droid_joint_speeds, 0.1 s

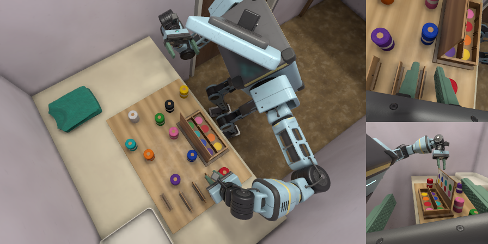R joints 67 7 -1 133 -78 85 -32, 371 -61 243, -12 99 2, 95 11 28, 110. L joints 90 94 -36 99 -53 93 -60, 418 467 169, 17 -54 -82, -96 -29 0, 26. Torso joints 277. Base. Camera 563 514 1051, -11 -32 -94, -96 28 1

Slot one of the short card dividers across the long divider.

[0.02, 0.00, 0.00, 0.01, 0.00, 0.00, 0.02, 0.00, 0.58, -0.88, -0.15, -0.94, -0.72, 0.54, -0.13, 0.76, -0.005, 0.000, 0.000, 0.00]
